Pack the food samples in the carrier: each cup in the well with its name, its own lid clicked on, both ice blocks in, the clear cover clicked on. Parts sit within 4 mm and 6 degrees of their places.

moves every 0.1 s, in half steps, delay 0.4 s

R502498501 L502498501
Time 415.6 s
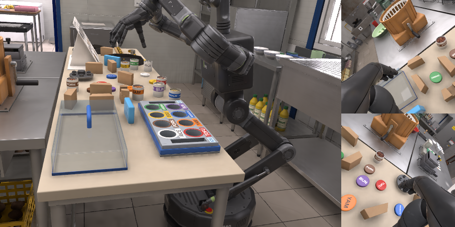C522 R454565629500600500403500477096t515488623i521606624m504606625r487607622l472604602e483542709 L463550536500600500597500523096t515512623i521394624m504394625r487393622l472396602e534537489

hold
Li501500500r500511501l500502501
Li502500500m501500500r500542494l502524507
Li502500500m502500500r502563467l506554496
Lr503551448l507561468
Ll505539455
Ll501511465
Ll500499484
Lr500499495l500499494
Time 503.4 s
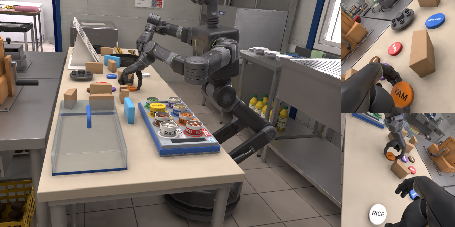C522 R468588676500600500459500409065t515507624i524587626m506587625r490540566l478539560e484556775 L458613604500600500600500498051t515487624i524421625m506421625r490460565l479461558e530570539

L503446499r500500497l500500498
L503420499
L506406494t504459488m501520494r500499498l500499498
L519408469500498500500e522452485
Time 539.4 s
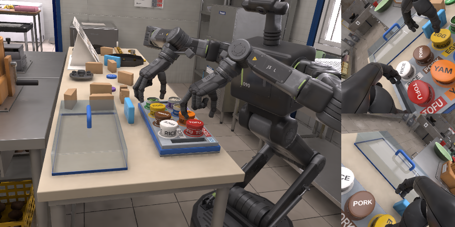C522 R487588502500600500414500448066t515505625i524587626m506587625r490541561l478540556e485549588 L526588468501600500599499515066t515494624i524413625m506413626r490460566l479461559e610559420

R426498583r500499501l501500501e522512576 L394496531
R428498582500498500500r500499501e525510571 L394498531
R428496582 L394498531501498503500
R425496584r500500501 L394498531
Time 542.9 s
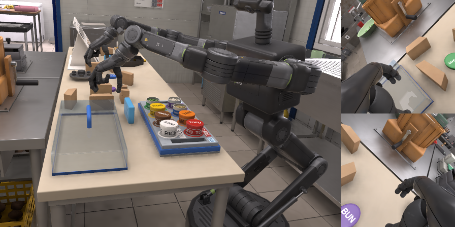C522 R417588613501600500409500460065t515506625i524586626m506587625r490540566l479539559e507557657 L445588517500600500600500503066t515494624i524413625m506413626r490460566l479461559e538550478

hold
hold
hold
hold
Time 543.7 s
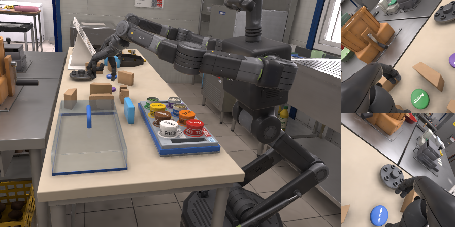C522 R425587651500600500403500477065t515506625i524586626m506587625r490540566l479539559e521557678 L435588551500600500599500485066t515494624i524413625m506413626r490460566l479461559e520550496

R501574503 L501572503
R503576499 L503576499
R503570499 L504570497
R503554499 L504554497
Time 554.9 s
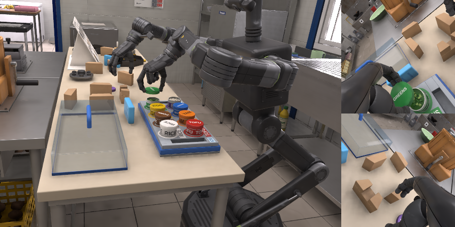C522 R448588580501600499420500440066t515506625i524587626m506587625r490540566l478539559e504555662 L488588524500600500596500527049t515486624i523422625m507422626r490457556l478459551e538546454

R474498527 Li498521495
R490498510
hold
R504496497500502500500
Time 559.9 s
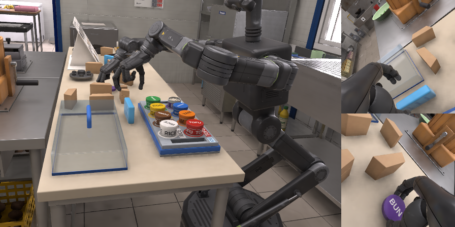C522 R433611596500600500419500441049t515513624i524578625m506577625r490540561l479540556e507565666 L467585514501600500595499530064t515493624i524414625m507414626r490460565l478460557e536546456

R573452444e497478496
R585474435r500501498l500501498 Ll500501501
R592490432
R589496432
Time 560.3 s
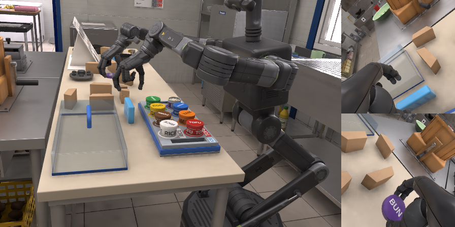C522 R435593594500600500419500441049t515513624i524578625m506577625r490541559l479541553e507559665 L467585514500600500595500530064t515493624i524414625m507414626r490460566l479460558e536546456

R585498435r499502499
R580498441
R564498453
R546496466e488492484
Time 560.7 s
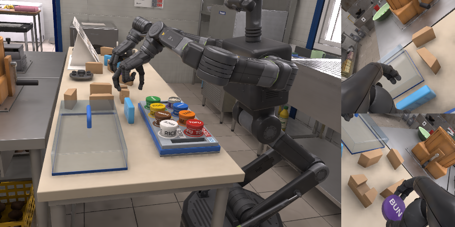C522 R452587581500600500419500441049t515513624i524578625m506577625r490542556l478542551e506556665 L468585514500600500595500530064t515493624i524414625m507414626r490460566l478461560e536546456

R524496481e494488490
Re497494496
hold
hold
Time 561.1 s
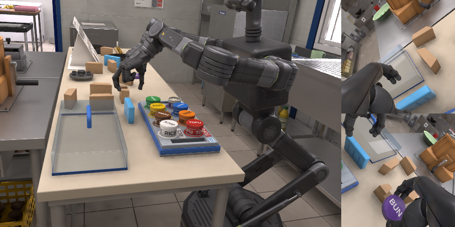C522 R468587569500600500419500441049t515513624i524578625m506577625r490543555l478542551e503555660 L468585514500600500595500530064t515493624i524414625m507414626r490460566l478461560e536546456

R503496499
hold
L503500499t500497500i500503500m500503500
L504518497t500492500i500509500m500509500
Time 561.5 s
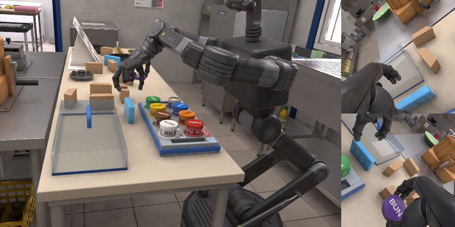C522 R470587567500600500419500441049t515513624i524578625m506577625r490543555l478542551e502553659 L468585514500600500595500530064t515493624i524414625m507414626r490460566l478461560e536546457

L502538496t500488500i500513500m500512500
L502554496t500493500i500507500m500507499
L503558499t501490499i500504500m499504499r500500499l501499499
L503554499t500501500i500502500m500503500r500500501l501500500
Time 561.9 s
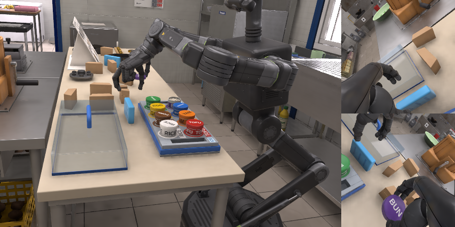C522 R470587567500600500419500441049t515513624i524578625m506577625r490543555l478542551e502553659 L468585514500600500595500530063t515492624i524414625m507415626r490460566l478461560e536546456

L503538499t500497500i500503500e502514496
L503520499t501489498i499507499m500506499r500500499l500500499e500504500
Lt500499500i500501500m500501500r499500500l499500500
Lt500501500
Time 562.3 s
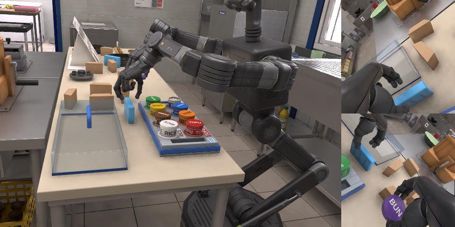C522 R470587567500600500419500441049t515513624i524578625m506577625r490543555l478542551e502553659 L468595514500600500595500530041t515481624i524425625m507425625r490460566l479461559e536552455

Lt499505501r500500501l500500501
Lm500499500
Rt503541488 Lt500496500i500504500m500505500
L503498499t500495500
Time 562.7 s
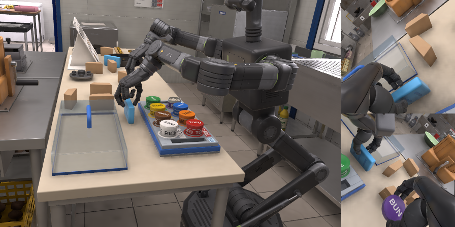C522 R470587567500600500419500441049t515513624i524578625m506577625r490543555l478542551e502553659 L468601514500600500595500530029t516474623i523431625m506430625r490460565l479461559e536554455

L503500499i500505500m500505500
Lt500496500i500504500m500505500
Lt500497500i500504500m500505500
Lt500497500i500505500m500505500
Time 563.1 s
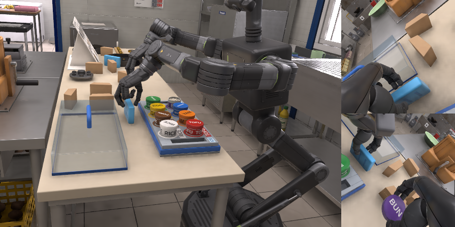C522 R470587567500600500419500441049t515513624i524578625m506577625r490543555l478542551e502553659 L468601514500600500595500530031t515477624i524430625m507431625r490460566l478461560e536554455

Lt500496500i500505500m500505500
Lt500501500i500505500m500500499
Lt500494498i499503499m500504498
Lt502478493i498509497m499510496r500500497l500500498
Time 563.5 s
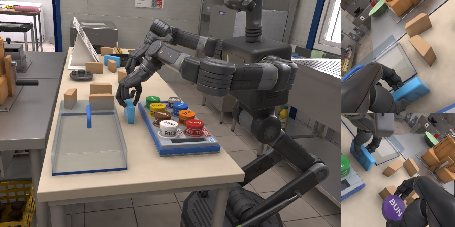C522 R470587567500600500419500441049t515513624i524578625m506577625r490543555l478542551e502553659 L468601514500600500595500530021t515472624i524435625m507436626r490460566l478461560e536554455

Lt504465486i497515494m499516493l501500497
Lt505462483i498517493m499518491r500500497
R512498491500498500500 L501482498i498519493m499519491r500500497l501499497
R529498475500496500500 L501458498i497519492r500500497
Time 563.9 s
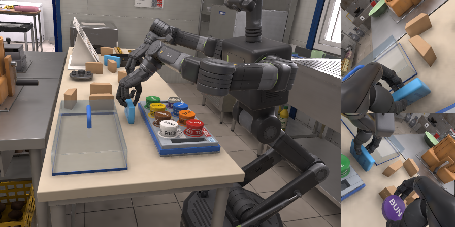C522 R470587567500600500419500441049t515513624i524578625m506577625r490543555l478542551e502553659 L468601514500600500595500530019t515472624i524439625m507438625r490460566l478461560e536554455

R551498457500494500500 L504426497502498501500r500500497l501500498
R565498442499492502500 L506404497m495520490r500500497l500500498
R578498431500490500500 L519398478500492500500e514448496
R582498428500490500500 L539416453500480500500t505463482r500499497l500500498e531452476
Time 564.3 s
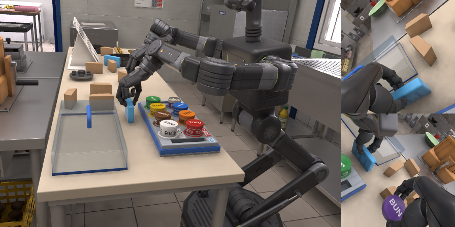C522 R472587566500600500420500440049t515513624i524578625m505577625r490543555l478542551e502553658 L468599514500600500595500530016t515470624i525440625m510439625r490460562l479460556e536554455

R585498428500490500500 L559442429500472500500m503517491l500499498
R583498427500490500500 L570468417500472500500
R582500428500490500500e474482409 L574486410500472500500t501463482m503515492r499499499
R576500432500490500500e482480408 L576496407501470498500
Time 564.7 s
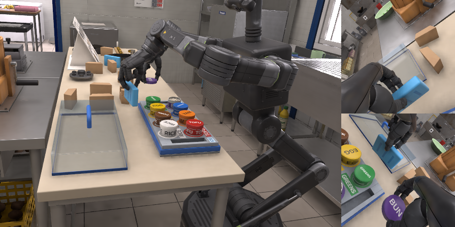C522 R485587554500600500423500436049t515513624i524578625m506577625r490543555l478542551e497552650 L470581511500600500594500535015t516470624i522439625m501441625r490460559l479460554e537546455

R563504448500492500500e488486425 L575498409499470497500t499463482m498516492r500499499l500499499
R545508463498494499500 L575498411498470499500
R527510480 L575498413498470499500e583498452
L575498413500470500500t500463482r499499499e589492457
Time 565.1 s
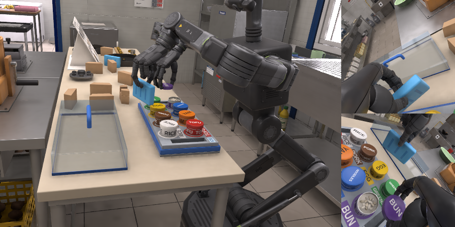C522 R502587539500600500428500430049t515513624i524578625m506577625r490543555l478542551e491548632 L484575494500600500585500553015t519470624i522439625m507441625r490459557l478459552e548542445

R504500502 L575496413500470500500e591500463
L575498413499470497500e586514467
L574496410499470497500
L575498413499470497500t500464483m501518491
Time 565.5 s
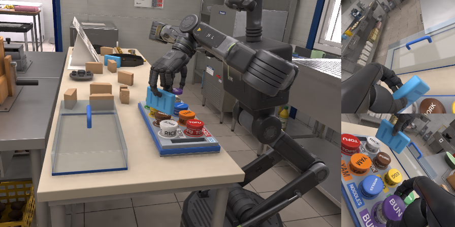C522 R510589531500600499431500428049t515513624i524578625m506577625r490543555l478542551e489546620 L499575475500600500571500570015t517470624i522438625m504440625r490458556l478458551e564543434

L574496415500472500500
L572496414500472500500
L575496413498470499500
Rt502541488i497478495m501480494 L574498415498470499500
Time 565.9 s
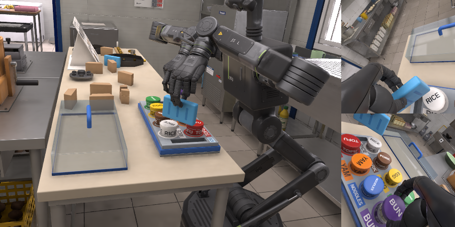C522 R510589531500600499431500428049t515513624i524578625m506577625r490543555l478542551e489546619 L515575456500600501554499584015t516469624i522439625m504440625r489457556l478458551e584545426

R501498503502500501500 L574498415498470499500t505465484i498517493m496521490
L575496413500470500500
L573496412500470500500t507465484m499522489
L573496412498470499500
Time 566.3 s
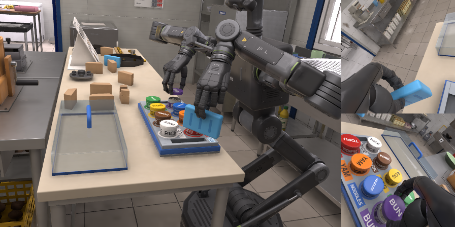C522 R510589531500600499431500428049t515513624i524578625m506577625r490543555l478542551e489547620 L530575437500600501536499593015t511469623i522440625m509438626r489457556l478458551e602551424

Rt505541488 L575496413498472499500
L574496415498472499500
L574496415498470499500
L572496414498470499500
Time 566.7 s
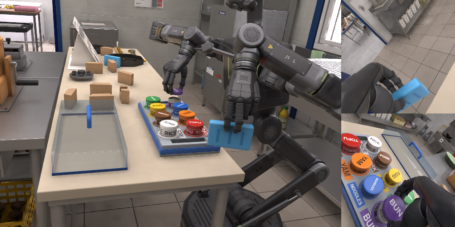C522 R510589531500600500431500428049t513513624i524578625m507578625r490543555l478542551e489546619 L545576418500600501515499599015t512470624i522439625m501439626r489457556l478458551e618557425

Rt506541488 L571496416498472499500
L569496419498472499500
L561496430497476501500
L547496448499482502500e510510503
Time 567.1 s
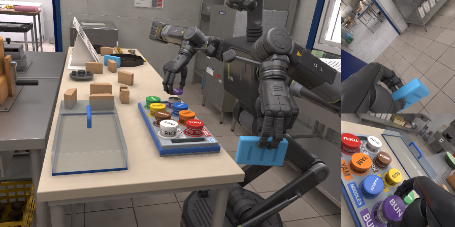C522 R510589532500600500431500428049t513513624i524578625m507577625r490543555l478542551e489546619 L560575400500600501494499600015t512470624i522439625m502439626r489457556l478458551e629561428

L529496468500488500500
L512496486498494499500
hold
hold
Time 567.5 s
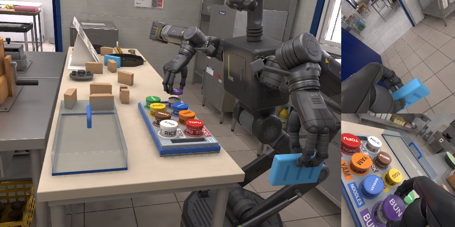C522 R510589531500600500431500428049t515513624i524578625m507577625r490543555l478542551e489546619 L574576384500600501476499597015t512470624i522439625m502439626r489457556l478458551e634562431

hold
R502498501 Lt506463483i498519492
hold
L500496504
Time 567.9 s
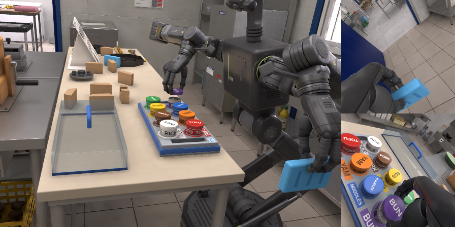C522 R510589532500600500431500428049t515513624i524578625m507577625r490543555l478542551e489546620 L576576380500600500472500596015t512470624i522439625m502439626r489457556l478458551e635563431

L499494506
hold
hold
hold
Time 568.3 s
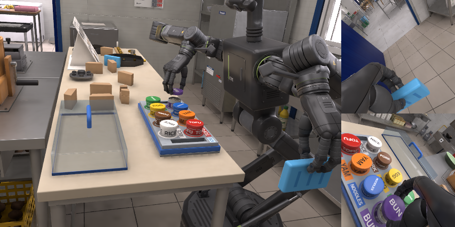C522 R510589531500600500431500428049t515513624i524578625m507577625r490543555l478542551e489546619 L576576380500600500472500596015t512470624i523439625m502439626r489457556l478458551e635563431

R499514506
R496530507
R497538505
R500536504
R501532503t506541488
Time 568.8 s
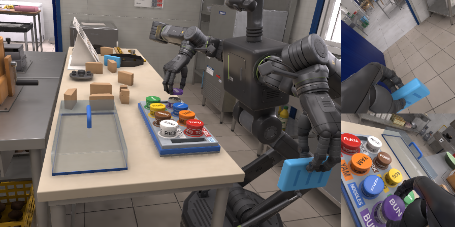C522 R510589531500600500431500428049t515513624i524578625m507577625r490543555l478542551e489546619 L576575381500600500472500596015t512470624i523439625m502439626r489457556l478458551e634563431

R501524503
R501520503
R501522503
R501520503501500498500
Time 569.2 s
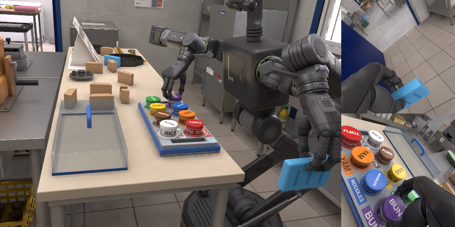C522 R510596532500600500431500428049t515513624i524578625m507577625r490543555l478542551e488551620 L576575381500600500472500596015t512470624i523439625m502439626r489457556l478458551e634563431

R501516503t503542488i498480496m499481494 Lt507463483m502521488
R503500504
R503484504 Li497519492m500520489
R501484503 Lm495517491
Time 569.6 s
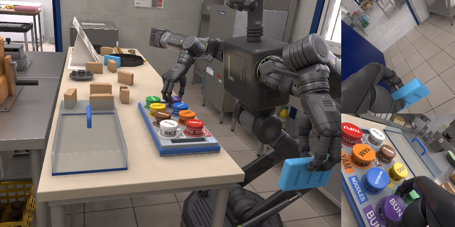C522 R510598532499600499431499428049t516512624i524577625m507576625r490543555l478542551e488553620 L576575381500600500472500596015t512470624i523439625m502439626r489457556l478458551e634563431

hold
Lm496518490
hold
R501496503 Lt506463483m499519490
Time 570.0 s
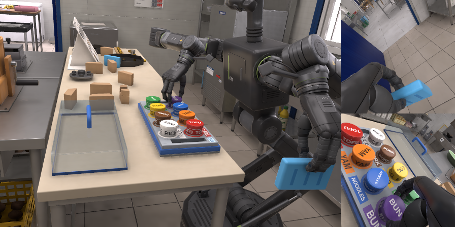C522 R510598532500600500431500428049t515513624i524577625m507577625r490543555l478542551e488553620 L576576381500600500472500596015t514470624i524441625m511439626r489457556l478458551e634563431

R501498503t501522497i499489499m499490498
R501504503t500501500i500499500m500499500 Lm502519489
Rt500499500i500501500m500501500
R503502504t500499500i500502500m501501500
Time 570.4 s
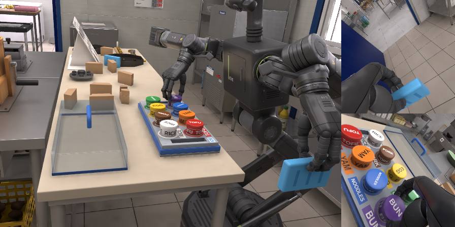C522 R510597532500600500431500428049t515513624i524577625m507577625r490543555l478542551e488552620 L576575381500600500472500596015t513470624i522440625m504440625r489457556l478458551e634563431

R501486507500498500500t500499500i500502500m500502500e502486505
R497462514t500498500i500502500m500502500e505472516
R485448535500494500500t500494500i500507500m500508500r500498504l500499503
R473452567500492500500t500496500i500506500m500506500 Lt503463483m503518491
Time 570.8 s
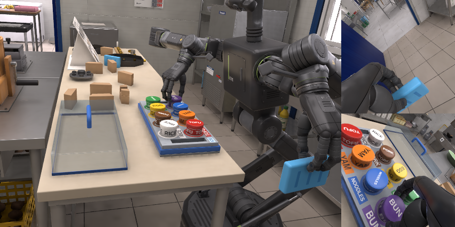C522 R510597532500600500431500428053t515510625i524579626m506578625r490543555l478542551e488552620 L576575381500600500472500596015t515470624i522439625m502441624r489457556l478458551e634563431

R462468595500490500500t500499500i500504500r500498507l501498506
R455482608500488500500r500500504l500499503
R455492608500488500500t500502500r500500504 Lt502462482
R455494608500488500500l500500502
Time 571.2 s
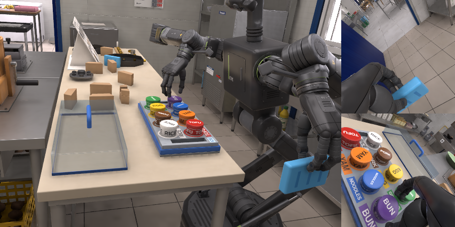C522 R508591535500600500432500426059t515508625i524582626m507582625r490543556l478542551e489548625 L576575381500600500472500596015t515470624i522439625m502441624r489457556l478458551e635563431

R455494608501488498500r500500502e581516619
R455496608501490498500r500500502
R455496608500490500500l501500501
R453496611500488500500r500499501l501500501
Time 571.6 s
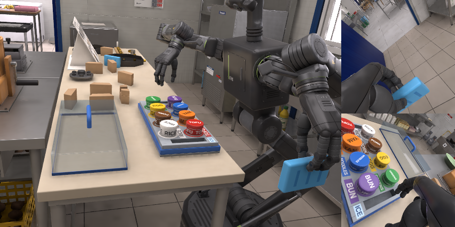C522 R500587556500600500438499421064t515507625i524586626m507585625r490541563l478540556e498552652 L576575381500600500472500596015t515470624i522439625m503440625r489457556l478458551e635563431

R454496609500488500500r500499501 Lt502463483
R454496609500488500500l500500501
R454496609500488500500l500499501
R453498607502488501500
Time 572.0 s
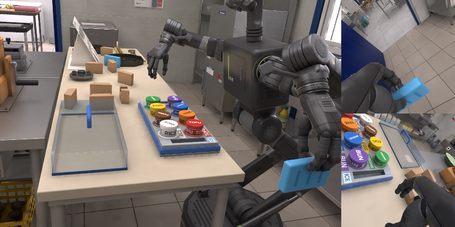C522 R490586578500600500445500417063t515507625i524586626m507585625r490541565l478540558e516556674 L576575381500600500472500596015t514470624i522439625m503440625r489457556l478458551e634563431

R453498607502488501500
R452496608502488501500
R455496608500490500500
R457498600501490498500
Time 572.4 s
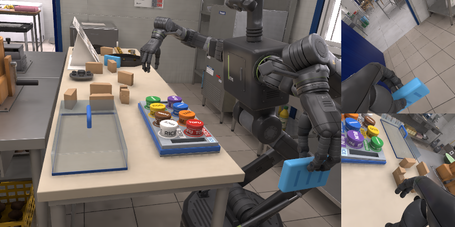C522 R481585601500600499452499412063t515507625i524586626m507585625r490540566l478539559e532558685 L576575381500600500472500596015t514470624i522440625m503440625r489457556l478458551e634563431

R462498586501490498500
R471498566502492501500
R482498542 Lt501463483
R492498519
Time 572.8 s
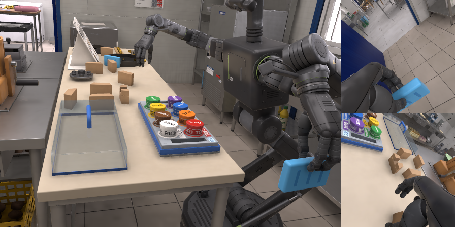C522 R471585623500600499459499409063t515507625i524586626m507585625r490540566l478539560e539559689 L576575381500600500472500596015t514470624i522440625m503440625r489457556l478458551e634563431

hold
hold
hold
hold
